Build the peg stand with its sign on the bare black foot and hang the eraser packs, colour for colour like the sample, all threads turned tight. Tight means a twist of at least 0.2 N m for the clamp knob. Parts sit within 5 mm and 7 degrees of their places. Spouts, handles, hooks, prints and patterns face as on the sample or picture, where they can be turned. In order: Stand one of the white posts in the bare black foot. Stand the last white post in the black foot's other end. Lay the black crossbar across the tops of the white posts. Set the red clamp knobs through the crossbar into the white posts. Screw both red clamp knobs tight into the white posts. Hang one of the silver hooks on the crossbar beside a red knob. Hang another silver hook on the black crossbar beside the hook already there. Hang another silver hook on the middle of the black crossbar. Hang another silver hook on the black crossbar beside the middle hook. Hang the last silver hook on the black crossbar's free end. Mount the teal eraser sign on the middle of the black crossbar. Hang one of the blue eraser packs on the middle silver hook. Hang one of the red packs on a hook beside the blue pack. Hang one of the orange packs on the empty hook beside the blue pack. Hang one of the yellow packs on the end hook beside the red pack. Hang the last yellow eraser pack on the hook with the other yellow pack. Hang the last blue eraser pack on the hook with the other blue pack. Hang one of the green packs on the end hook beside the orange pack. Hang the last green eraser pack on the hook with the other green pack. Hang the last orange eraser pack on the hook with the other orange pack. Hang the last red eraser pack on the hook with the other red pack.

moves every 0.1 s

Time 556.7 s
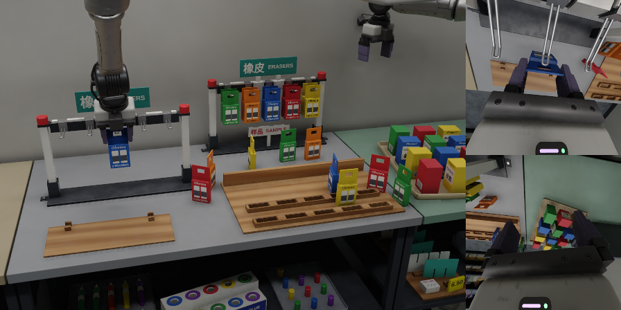C525 R622611668500600500585500553094e692561627 L429633552492594533597500523052e452520498

L496503514
L496503515
L495502518501500501500
L495501519
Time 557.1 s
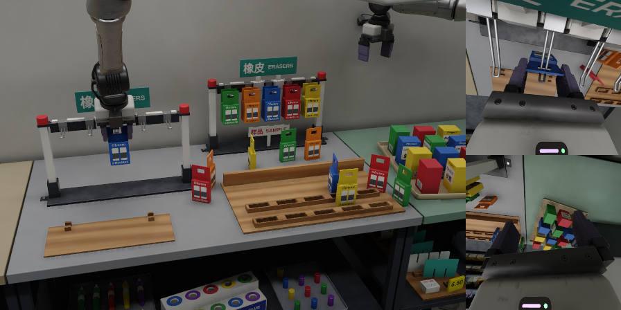C525 R622611668500600500585500553094e692561627 L428634557492594533597500524052e452523502

L496501519
L496502516
L497503512
hold
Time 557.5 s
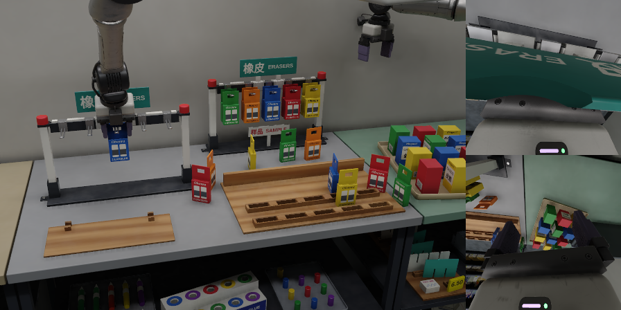C525 R622611668500600500585500553094e692561627 L426635565491594534597501524052e452526507

hold
L500500500
hold
L500500501500500500510
L500500500500500500505
hold
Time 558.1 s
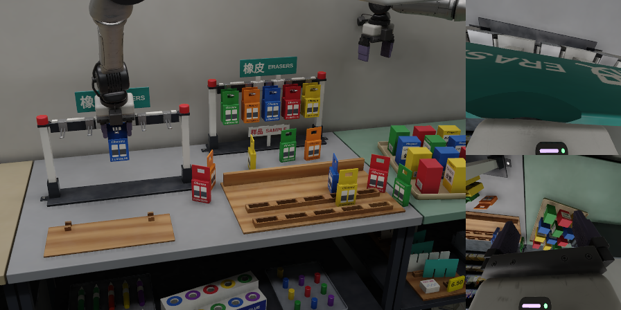C525 R622611668500600500585500553094e692561627 L426635566491594534597501524052e452526507

hold
hold
hold
L500499500
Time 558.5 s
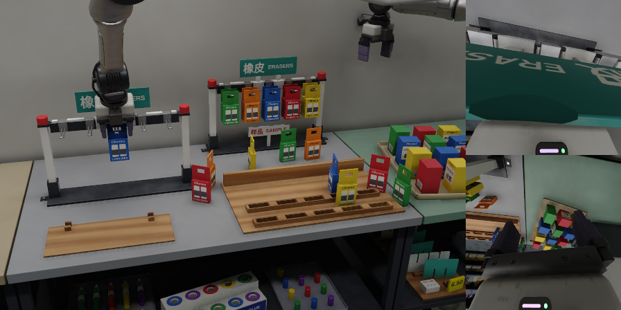C525 R622611668500600500585500553094e692561627 L426635566491594534597501524057e452526507

L500492498
L501483497
L502475495500501500500
L508472495500502499509
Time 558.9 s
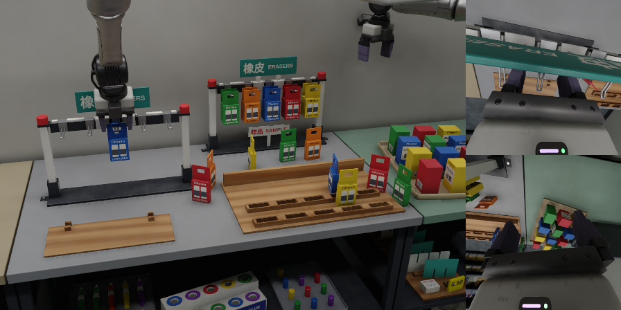C525 R622611668500600500585500553094e692561627 L426629564491594534597501523057e451521503

L525474493500507499500
L542479493500512500500
L553487493500516500500
L557495494500517500500
